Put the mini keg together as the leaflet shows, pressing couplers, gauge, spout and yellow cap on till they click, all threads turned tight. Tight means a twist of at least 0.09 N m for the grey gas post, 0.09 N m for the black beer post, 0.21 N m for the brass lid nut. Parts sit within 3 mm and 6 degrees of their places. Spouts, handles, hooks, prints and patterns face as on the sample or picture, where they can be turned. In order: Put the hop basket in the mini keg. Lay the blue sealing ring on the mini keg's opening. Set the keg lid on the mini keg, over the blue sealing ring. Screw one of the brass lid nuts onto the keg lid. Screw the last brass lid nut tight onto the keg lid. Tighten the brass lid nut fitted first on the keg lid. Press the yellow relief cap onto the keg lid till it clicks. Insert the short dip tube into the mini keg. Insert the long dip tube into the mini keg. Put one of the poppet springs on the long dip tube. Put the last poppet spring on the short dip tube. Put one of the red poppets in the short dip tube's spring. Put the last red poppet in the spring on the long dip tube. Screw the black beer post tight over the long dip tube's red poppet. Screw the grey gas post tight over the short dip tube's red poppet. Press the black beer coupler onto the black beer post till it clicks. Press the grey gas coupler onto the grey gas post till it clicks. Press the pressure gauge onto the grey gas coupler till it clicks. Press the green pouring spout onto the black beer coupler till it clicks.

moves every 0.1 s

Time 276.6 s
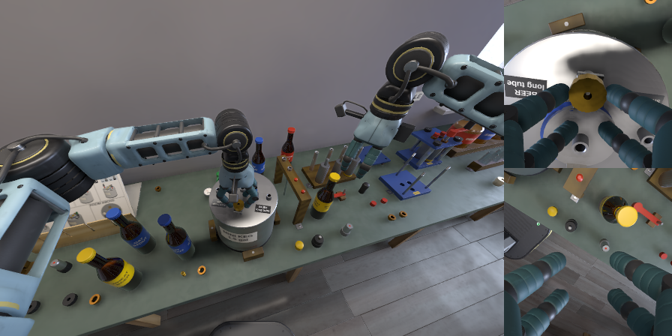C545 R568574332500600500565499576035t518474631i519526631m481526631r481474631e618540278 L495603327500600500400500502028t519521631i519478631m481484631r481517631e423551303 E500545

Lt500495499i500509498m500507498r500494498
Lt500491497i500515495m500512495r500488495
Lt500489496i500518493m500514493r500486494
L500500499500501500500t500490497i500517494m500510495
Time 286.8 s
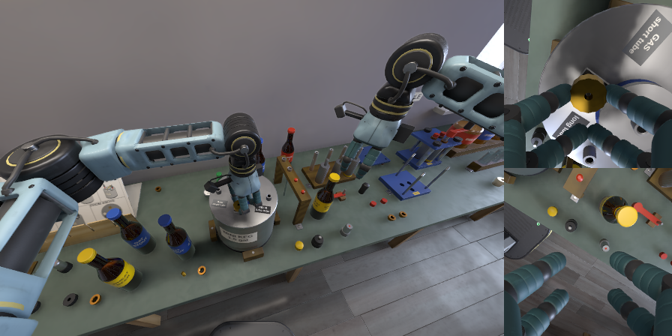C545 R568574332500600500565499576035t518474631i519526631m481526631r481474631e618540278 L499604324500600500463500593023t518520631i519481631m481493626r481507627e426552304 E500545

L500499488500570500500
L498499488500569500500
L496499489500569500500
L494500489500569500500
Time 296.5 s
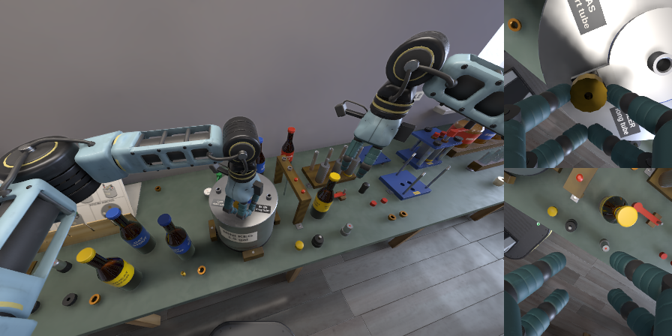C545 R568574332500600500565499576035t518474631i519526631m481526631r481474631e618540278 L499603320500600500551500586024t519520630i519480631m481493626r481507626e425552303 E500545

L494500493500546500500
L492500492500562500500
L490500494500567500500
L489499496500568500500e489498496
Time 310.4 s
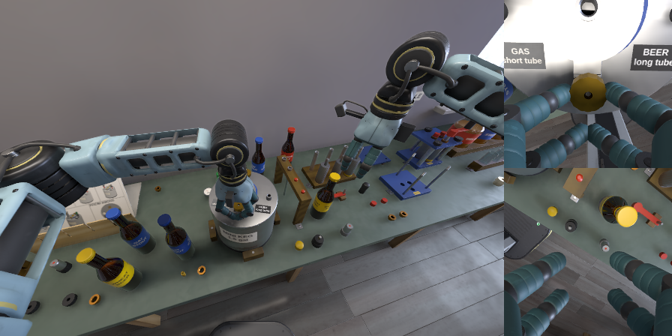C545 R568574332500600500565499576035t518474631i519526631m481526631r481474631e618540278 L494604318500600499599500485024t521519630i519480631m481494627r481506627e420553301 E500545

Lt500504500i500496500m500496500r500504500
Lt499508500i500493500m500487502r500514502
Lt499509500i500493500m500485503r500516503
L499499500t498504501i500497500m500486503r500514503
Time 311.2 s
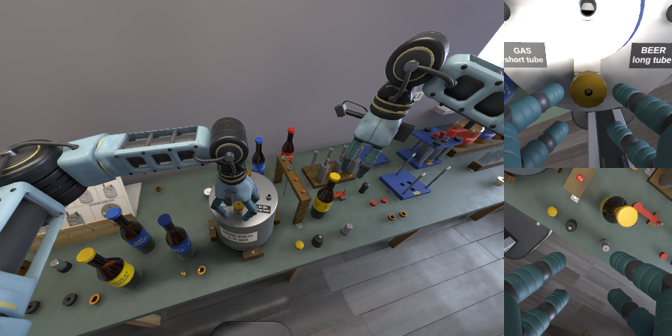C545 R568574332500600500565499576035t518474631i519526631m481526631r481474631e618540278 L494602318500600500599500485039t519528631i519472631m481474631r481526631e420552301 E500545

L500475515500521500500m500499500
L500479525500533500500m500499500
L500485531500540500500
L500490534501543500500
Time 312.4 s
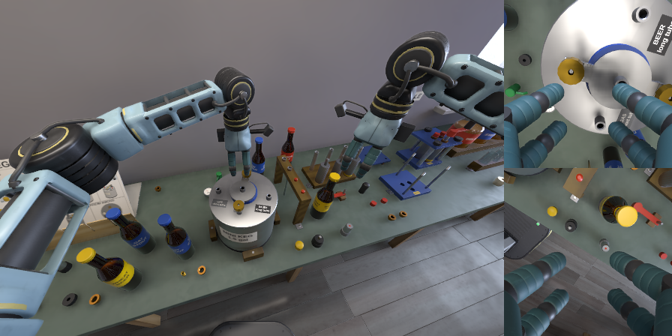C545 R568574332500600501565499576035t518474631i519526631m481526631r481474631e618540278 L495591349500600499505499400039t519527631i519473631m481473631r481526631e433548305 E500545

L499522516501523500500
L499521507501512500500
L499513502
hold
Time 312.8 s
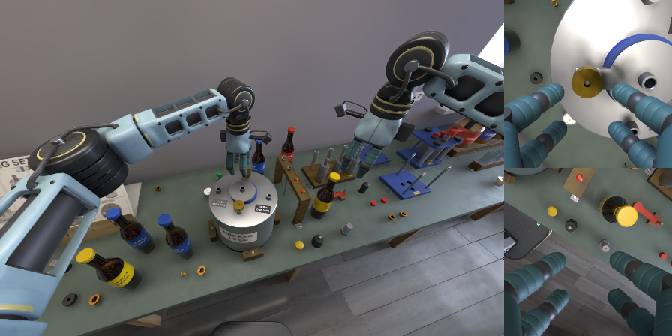C545 R568574332500600501565499576035t518474631i519526631m481526631r481474631e618540278 L495598354500600499484499401039t519527631i519473631m481473631r481526631e436550306 E500545

hold
hold
L499503499
L499507499
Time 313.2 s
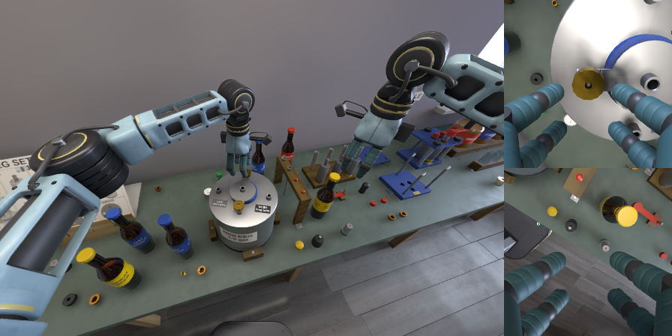C545 R568574332500600501565499576035t518474631i519526631m481526631r481474631e618540278 L495599354500600500484500401039t519527631i519473631m481473631r481526631e436551306 E500545

L499509498
L499510498
L499510498
L499510499
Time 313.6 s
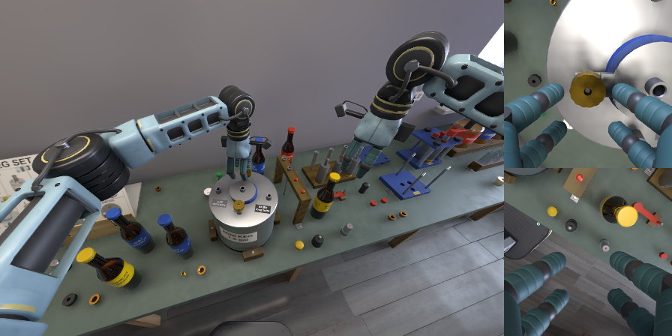C545 R568574332500600500565499576035t518474631i519526631m481526631r481474631e618540278 L495602354500600500484500401039t519527631i519473631m481473631r481526631e435552306 E500545

hold
L499503499
hold
Lt499493500i500506500m500506500r500495501
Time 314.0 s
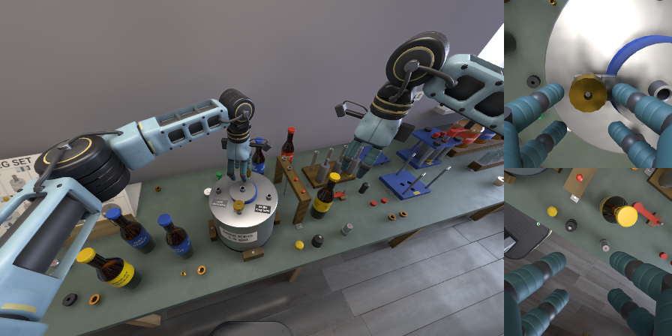C545 R568574332500600500565499576035t518474631i519526631m481526631r481474631e618540278 L495604354500600500484500401039t519527631i519473631m481473631r481526631e435553306 E500545

Lt499487500i500512500m500512500r500489501
Li500512500m500512500r500488500
Lt500493497i500510497m500509497r500490497
Lt500485492i500524489m500520490r500479490
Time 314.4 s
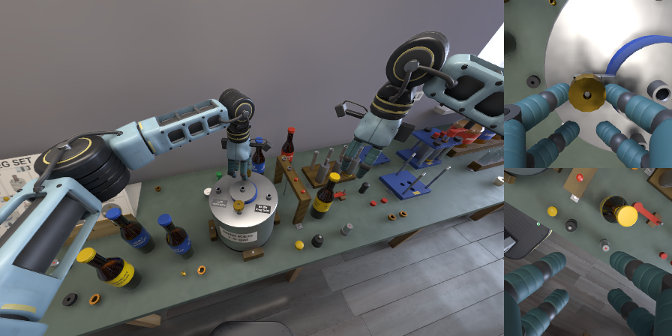C545 R568574332500600501565499576035t518474631i519526631m481526631r481474631e618540278 L495604354500600500484500401025t518520632i519479632m481485631r481515631e435553306 E500545

Lt500476487i500537478m500530481r500470481
Lt500474487i500538477m500527482r500473482
L499498499500503500500t500472487i500539477m500523486r500477485
L499498500500507500500
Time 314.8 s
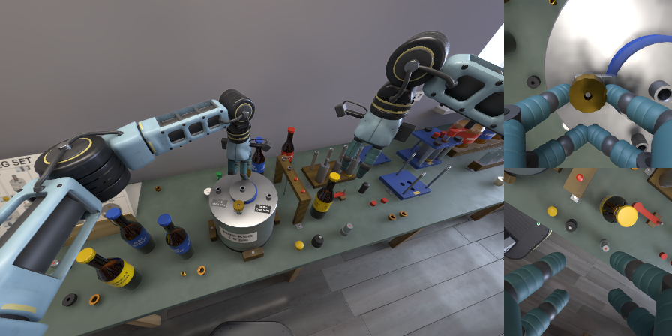C545 R568574332500600500565499576035t518474631i519526631m481526631r481474631e618540278 L495604354500600500483500401022t519519630i519481631m481495625r481505626e435553306 E500545

L500498501500513500500
L500498502500518500500m500522485
L501498502500522500500
L501499502500523500500
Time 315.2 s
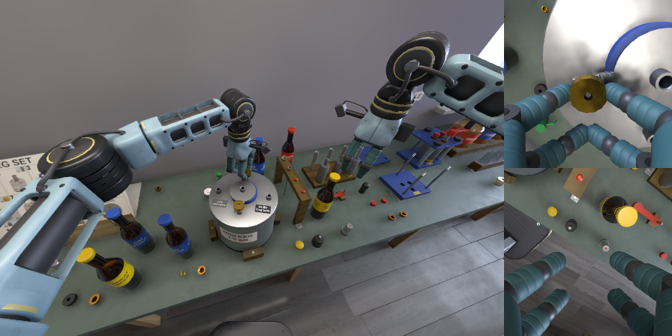C545 R568574332500600501565499576035t518474631i519526631m481526631r481474631e618540278 L496604355500600500463500407022t520519630i519481631m481495626r481505626e436553306 E500545

L500499501500517499500
hold
hold
L497499500500501500500
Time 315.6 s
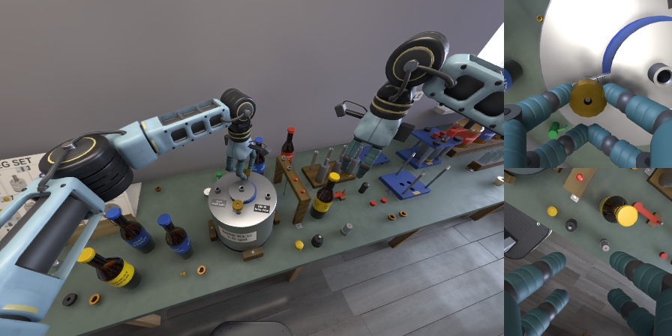C545 R567574332500600501565499576035t518474631i519526631m481526631r481474631e617540278 L496604355500600500453500412020t519518630i519482631m481495626r481505626e437553306 E500545

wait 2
Lt499477490i501533482m500517490r500482489
Lt499480492i501529485m500514492r500486492
Lt499490496i501516494m500507496r500493496
Lt500499500i500501500m500501500r500499500
Lt500502500i500498500m500498500r500502500
L498499500t500503500i500496500m500496500r500503500
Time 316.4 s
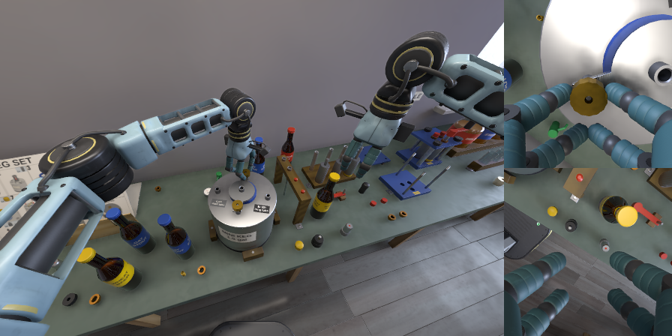C545 R567574332500600501565499576035t518474631i519526631m481526631r481474631e617540278 L496604355500600500453500412026t520522631i519480631m481493627r481508627e437553306 E500545

Lr500503500
Lr500502500
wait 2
Lt499504500i500497500m500490503r500510502
Lt499505500m500487504r500513503
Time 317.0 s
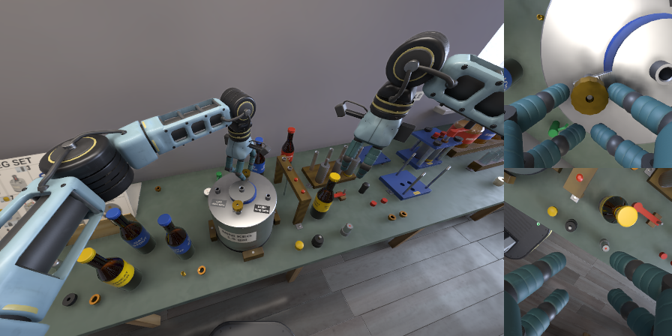C545 R568574332500600500565499576035t518474631i519526631m481526631r481474631e618540278 L496604355500600500453500412032t519524631i519477631m481489627r481512627e437553306 E500545

Lt499503500m500487504r500513503
Lt500499500m500491502
Lr500505502
Lt500499500r500503501
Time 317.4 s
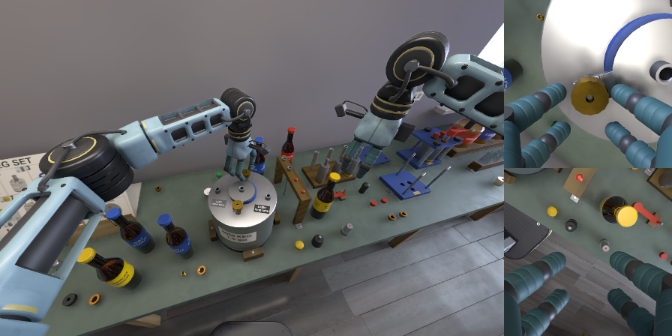C545 R568574332500600500565499576035t518474631i519526631m481526631r481474631e618540278 L496604355500600500453500412036t519526631i519474631m481476631r481525631e437553306 E500545

Lm500498501
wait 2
L498499499
L497499498t500494500i500506500m500507500r500494500
Lt500495500i500504500m500505500r500496500
Lt500496499i500508498m500508498r500493498
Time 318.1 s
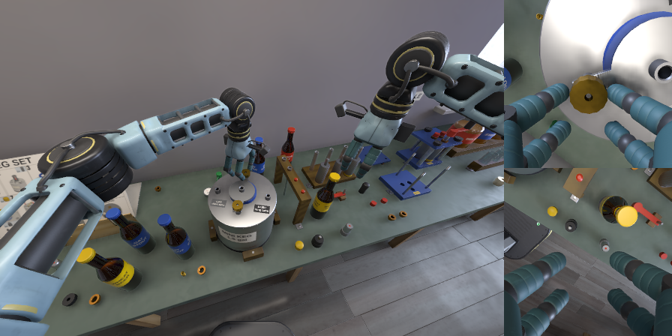C545 R568574332500600500565499576035t518474631i519526631m481526631r481474631e618540278 L495604355500600500453500412028t519522631i519478631m481478631r481522631e437553306 E500545

L498499499t500492497i500514495m500514495r500487496
Lt500488495i500520492m500519492r500481493
Lt500489496i500519493m500515494
Lt500488496i500519493
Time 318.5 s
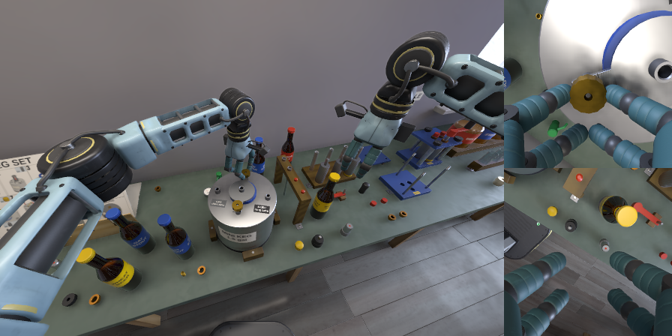C545 R568574332500600500565500576035t518474631i519526631m481526631r481474631e617540278 L495604355500600500453500412024t519520630i519480630m481494626r481507626e436553306 E500545

L498498498500497500500t500488497m500504499r500495499
L498498498500492500500
L498498496500482500500
L497499495500472500500
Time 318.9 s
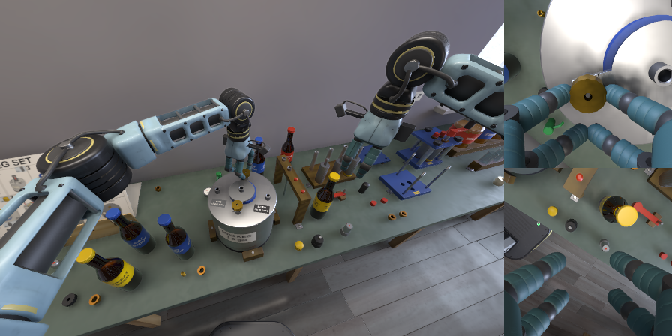C545 R568574332500600500565499576035t518474631i519526631m481526631r481474631e617540278 L495604355500600500461500408023t519520630i519480630m481494626r481506627e436553306 E500545

L497499493501464500500
L498499493501463500500
L498499494500473499500
hold
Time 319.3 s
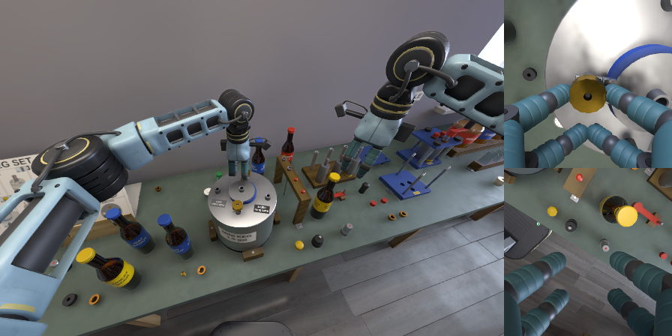C545 R568574332500600500565499576035t518474631i519526631m481526631r481474631e617540278 L495604353500600500496500400023t519520630i519480630m481494626r481506627e434553305 E500545

hold
L499499499500499500500
hold
hold
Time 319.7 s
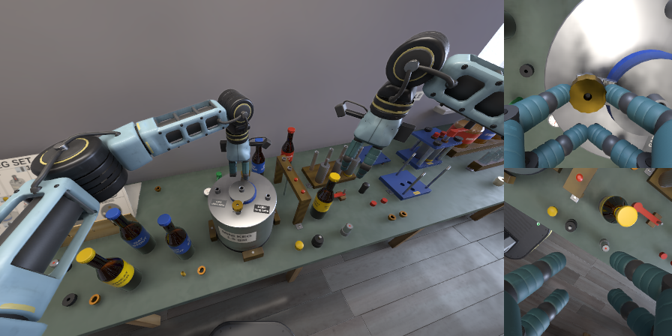C545 R568574332500600501565499576035t518474631i519526631m481526631r481474631e617540278 L495604353500600500503500400023t519519630i519480630m481494626r481506627e434553305 E500545

hold
L499499495500477500500
L500499492500454500500t500489496i500518493r500497498
L502499489500436500500
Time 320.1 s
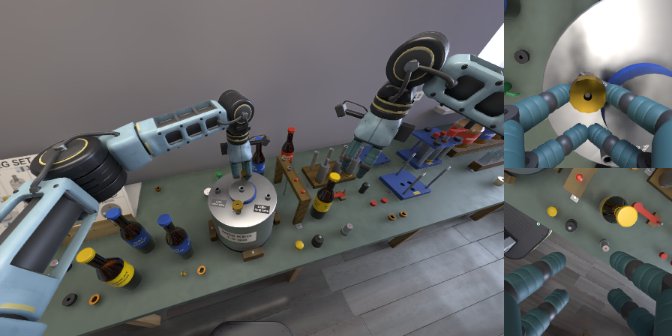C545 R568574332500600500565499576035t518474631i519526631m481526631r481474631e617540278 L495604351500600500534500406023t519520630i519480630m481494626r481506627e434553305 E500545

L504499489500431500500t500490497i500517494m500503499r500498499
L506499490500430500500
L508499492500430500500m500502499
L509499494500429500500
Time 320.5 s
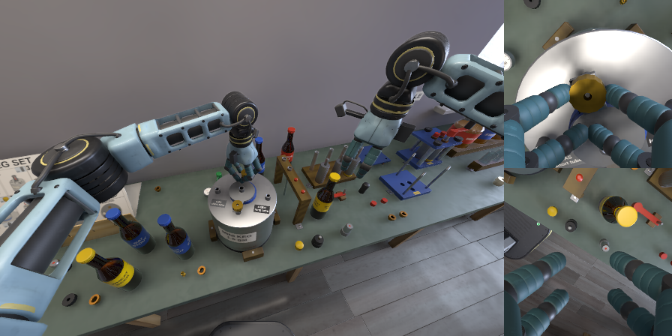C545 R568574332500600500565500576035t518474631i519526631m481526631r481474631e618540278 L497604349500600500588500452023t519519630i519480631m481494626r481507627e434554305 E500545

L510499496500429500500
L510499498500429500500
L510499500500429500500
L509499503501429500500
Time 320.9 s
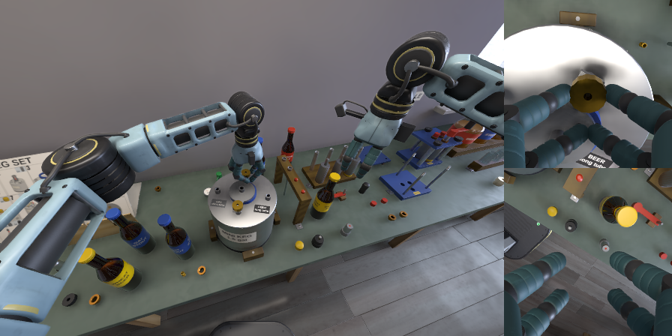C545 R568574332500600500565499576035t518474631i519526631m481526631r481474631e618540278 L501604349500600499591500542023t519520630i519480631m481493626r481507627e437554306 E500545

L508499504501430500500
L507499506500430500500
L505499507500430500500
L503499509500429500500
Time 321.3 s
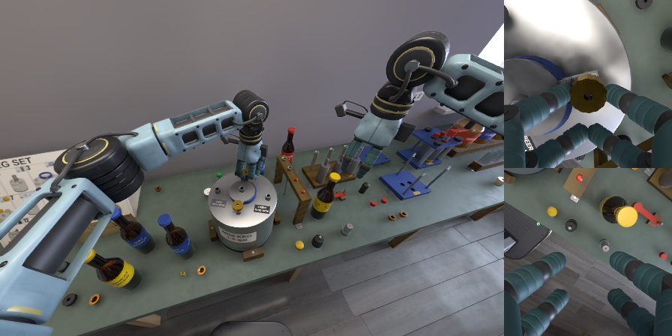C545 R568574332500600500565499576035t518474631i519526631m481526631r481474631e618540278 L504604352500600500530500595023t519520631i519480630m481493626r481507627e441554306 E500545

L501499509500429500500
L498499509500429500500
L496499509500429500500
L494499508500429500500
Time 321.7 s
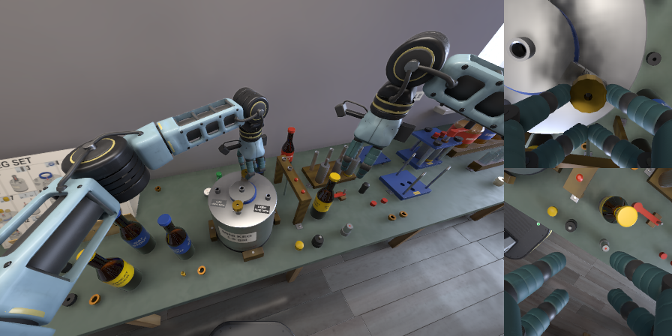C545 R568574332500600500565499576035t518474631i519526631m481526631r481474631e618540278 L503604355500600499449500586023t519520631i519481630m481493626r481507627e444554306 E500545

L492499507501429500500
L491499505501429500500
L490499503500429500500
L489499501500430500500
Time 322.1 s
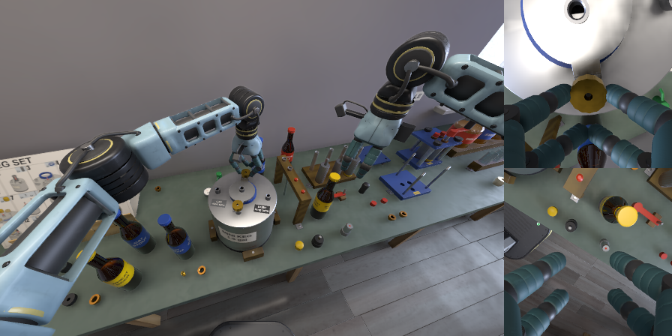C545 R568574332500600501565499576035t518474631i519526631m481526631r481474631e618540278 L501604357500600500405500530023t519520631i519481630m481493626r481507627e443554306 E500545

L489499499500433500500i500516495r500498499
L492499499500453500500
L495499499500474500500
L498499499
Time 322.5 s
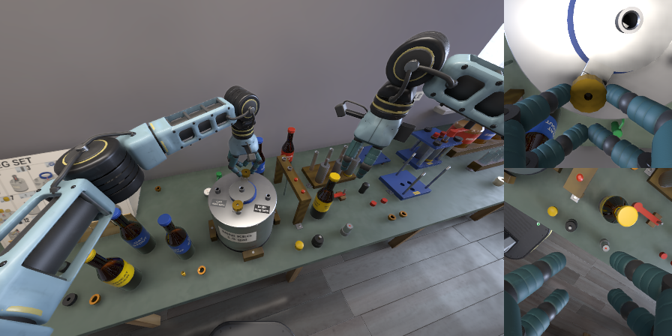C545 R568574332500600501565499576035t518474631i519526631m481526631r481474631e618540278 L498603358500600500405500469023t519520631i519481631m481494626r481507627e441555306 E500545

hold
hold
hold
L503499500500523500500
L506499500500546500500
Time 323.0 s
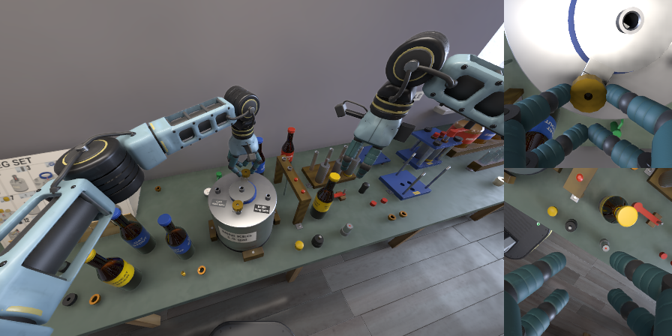C545 R568574332500600501565499576035t518474631i519526631m481526631r481474631e618540278 L498603358500600500403500474023t519520631i519481631m481494626r481507627e441554306 E500545

L509499499500563500500
L510499497500567499500
L509499495500569499500
L508499493500569500500
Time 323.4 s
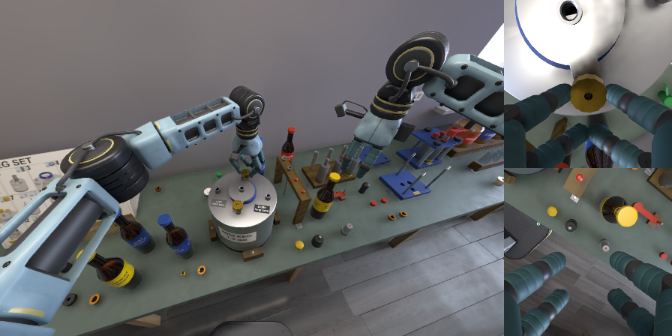C545 R568574332500600500565499576035t518474631i519526631m481526631r481474631e618540278 L501603357500600500408500538023t519520631i519481631m481494626r481507627e444554306 E500545

L507499491501569500500
L506499490500569500500
L504499489500569500500
L502499488500570500500
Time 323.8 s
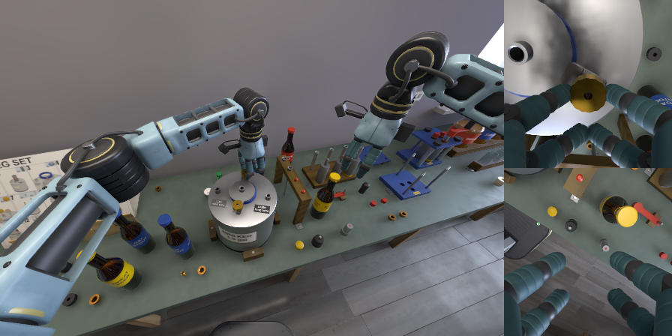C545 R568574332500600500565499576035t518474631i519526631m481526631r481474631e618540278 L504603354500600500474500597023t519520631i519481631m481494626r481507627e444553306 E500545

L499499488500570500500
L497499488500570500500
L495499489500569500500
L493499490500569500500
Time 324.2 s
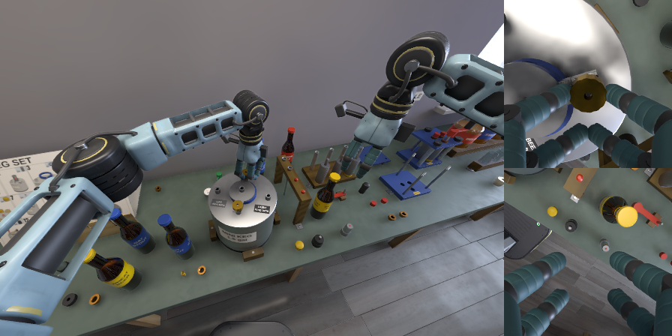C545 R568574332500600500565499576035t518474631i519526631m481526631r481474631e618540278 L503603351500600500544500590023t519520631i519480631m481494626r481507627e441553306 E500545

L491499491500569500500
L490499493500569500500
L489499495500569500500
L489499497500570500500
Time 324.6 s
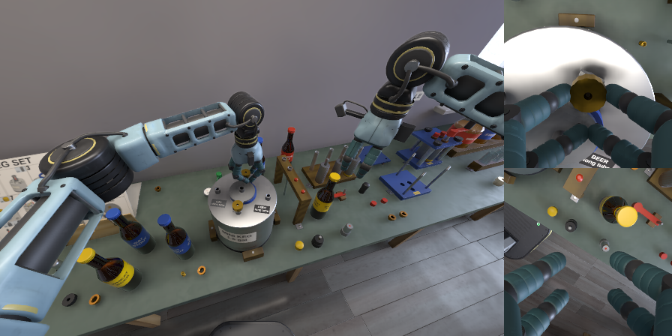C545 R568574332500600500565500576035t518474631i519526631m481526631r481474631e618540278 L500604349500600500598500519023t519520631i519480631m481494626r481507627e436553306 E500545

L489499499500570500500
L489499501500570500500
L490499504500569500500
L491499506500569500500
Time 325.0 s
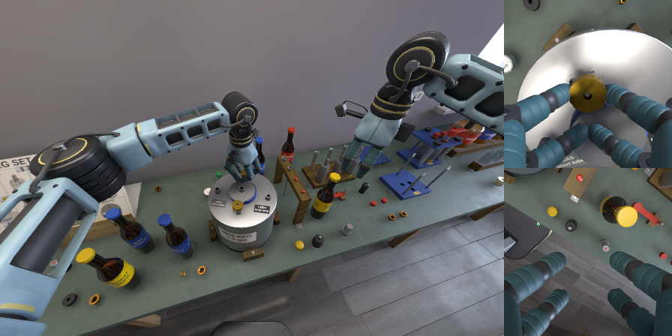C545 R568574332500600500565499576035t518474631i519526631m481526631r481474631e618540278 L497604349500600500581500441023t519519631i519480631m481494626r481507627e434553305 E500545

L492499507500569500500
L494499508500569500500
L496499509500570500500
L499499509500570500500
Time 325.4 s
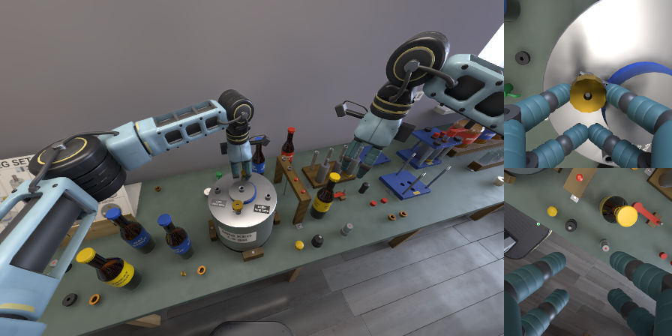C545 R568574332500600501565499576035t518474631i519526631m481526631r481474631e618540278 L495604352500600500513500401023t519520631i519480631m481494626r481507627e434553305 E500545

L501499509500570500500
L503499508500566500500
L502499506500547500500
hold
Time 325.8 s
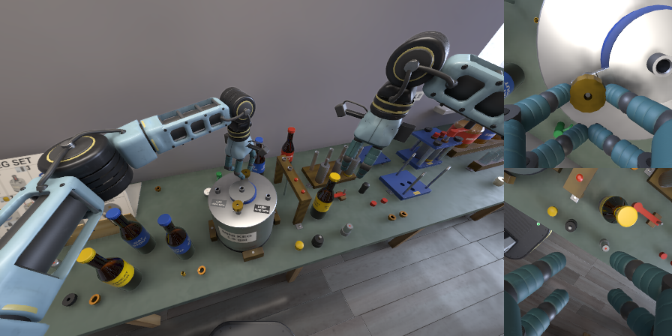C545 R568574332500600500565499576035t518474631i519526631m481526631r481474631e618540278 L496604356500600500442500419023t519520631i519480631m481494626r481507627e437552306 E500545

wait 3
Lt499491497i501516493
Lt500495499i501508498m500501500r500499500
Lt501500500i500499500m500499500r500499500
Lt500502500i500497500m500498500r500502500
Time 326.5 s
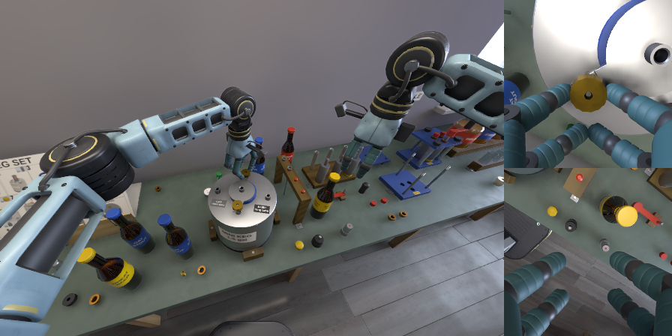C545 R568574332500600500565499576035t518474631i519526631m481526631r481474631e618540278 L496604356500600500436500423026t519521631i519479631m481493627r481507627e438552306 E500545

Lt500504500i500496500m500496500r500504500
Lt499506500i500495500m500490502r500511502
Lt500504500m500487503r500513503
Lt500501500i500498500m500488503r500512503
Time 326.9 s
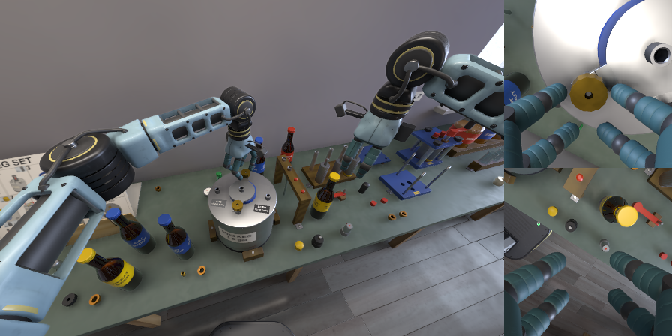C545 R568574332500600500565499576035t518474631i519526631m481526631r481474631e618540278 L496603356500600500436500423035t519526631i519475631m481485628r481516629e438552306 E500545

Lm500491502r500509502
L499500498m500494502
L499500498500498500500
L498500498500492500500r500502501
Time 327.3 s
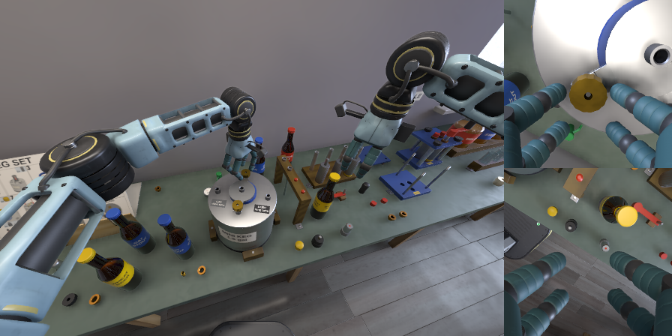C545 R568574332500600500565499576035t518474631i519526631m481526631r481474631e618540278 L496604356500600500437500422035t519526631i519474631m481475631r481524631e438552306 E500545

L498499497500485500500
L497499495500472500500m500499500
L496499492501454500500
L496500489501439500500
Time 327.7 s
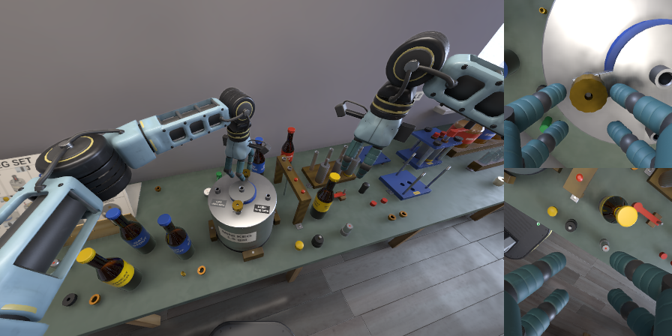C545 R568574332500600500565499576035t518474631i519526631m481526631r481474631e618540278 L495604354500600500471500404035t519526631i519474631m481475631r481526631e436552306 E500545

L498500488500431500500
L500499488500429499500
L503499488500428499500
L505499489500428500500
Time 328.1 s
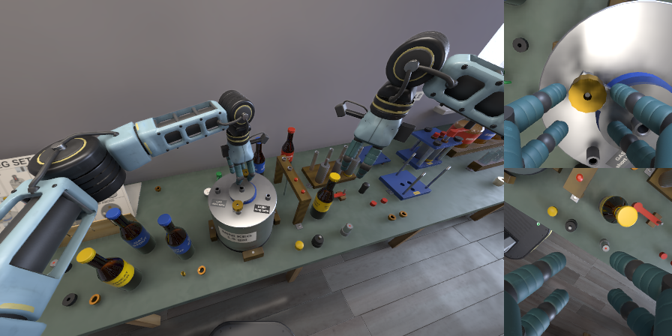C545 R568574332500600500565499576035t518474631i519526631m481526631r481474631e618540278 L496604351500600500551500414035t519526631i519474631m481474631r481526631e434553305 E500545

L506499490500428500500
L508499492500428500500
L509500494500427500500
L510500497500427500500
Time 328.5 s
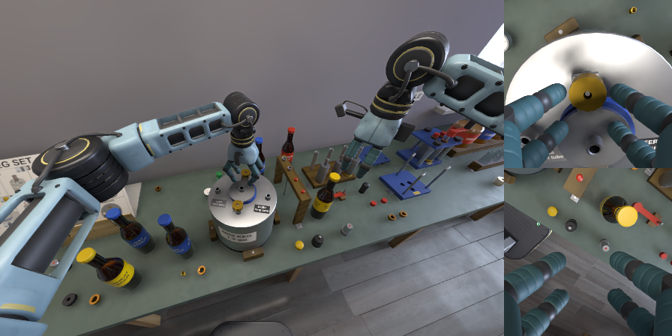C545 R568574332500600500565499576035t518474631i519526631m481526631r481474631e618540278 L498604349500600500598500482035t519526631i519474631m481474631r481526631e435553306 E500545

L511500499500428500500
L510499502500428500500
L509499504500428500500
L507499504500439500500
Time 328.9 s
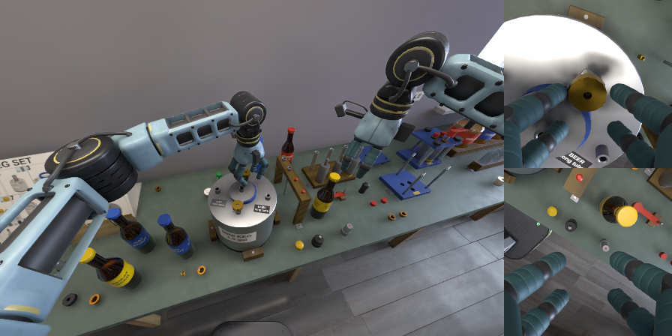C545 R568574332500600501565499576035t518474631i519526631m481526631r481474631e617540278 L502603350500600499579500562035t519526631i519474631m481474631r481526631e439553306 E500545

L504500502501460500500
L501500500501480500500
hold
L499499499
